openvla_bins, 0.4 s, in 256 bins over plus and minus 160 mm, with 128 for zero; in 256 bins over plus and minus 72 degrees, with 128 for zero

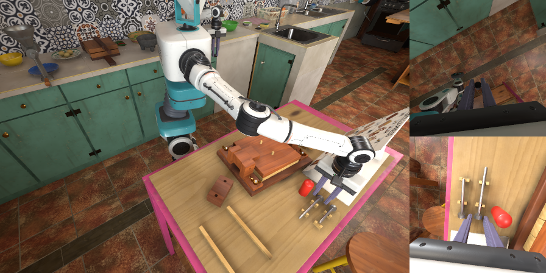R 434 220 720, 3 71 70, -59 -55 59, 34. L 72 -579 1371, -1 74 68, 95 -19 23, 19. Base. Camera 678, 1 -73 -68

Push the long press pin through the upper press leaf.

128 128 128 128 128 128 0 128 128 128 128 128 128 0 128 128 128
